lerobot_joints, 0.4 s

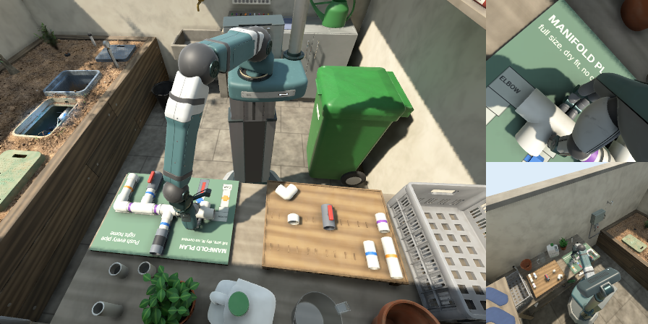R joints 29 69 81 30 -22, 504 -242 927, -60 7 -80, 79 -10 -60, 35, tips 15 21 124, 24 71 125, 6 71 125. Torso joints 877. Base. Camera 877 -55 1732, -61 0 -79, 2 100 -2
{"j1.pos": 28.8, "j2.pos": 68.8, "j3.pos": 80.7, "j4.pos": 30.5, "j5.pos": -21.7, "grip.pos": 36, "thumb_x.pos": 14.9, "thumb_y.pos": 21.3, "thumb_z.pos": 123.9, "index_x.pos": 24.0, "index_y.pos": 71.1, "index_z.pos": 125.0, "middle_x.pos": 6.0, "middle_y.pos": 70.8, "middle_z.pos": 125.4, "t1.pos": 877.1, "forward.pos": 0.0, "left.pos": 0.0, "turn_left.pos": 0.0}

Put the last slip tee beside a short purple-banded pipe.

{"j1.pos": 29.6, "j2.pos": 69.2, "j3.pos": 79.9, "j4.pos": 30.9, "j5.pos": -23.0, "grip.pos": 21, "thumb_x.pos": 15.9, "thumb_y.pos": 33.7, "thumb_z.pos": 121.4, "index_x.pos": 22.9, "index_y.pos": 66.7, "index_z.pos": 124.2, "middle_x.pos": 5.7, "middle_y.pos": 63.6, "middle_z.pos": 123.3, "t1.pos": 877.1, "forward.pos": 0.0, "left.pos": 0.0, "turn_left.pos": 0.0}
